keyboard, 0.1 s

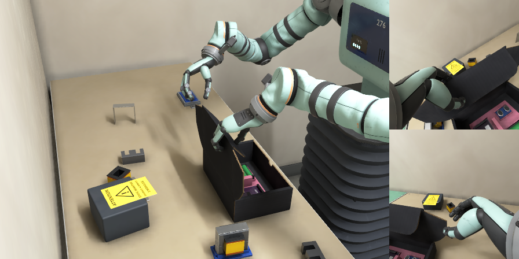R 7 538 1064, 10 73 -68, -99 0 -14, 24, tips 12 20 105, 18 57 105, 3 58 105. L 76 554 853, -11 94 32, 95 0 31, 28, tips 14 -20 104, 18 -60 105, 4 -62 105. Base. Camera 1542, 0 52 86, 100 1 0

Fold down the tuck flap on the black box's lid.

R> x1 L> r1 x2
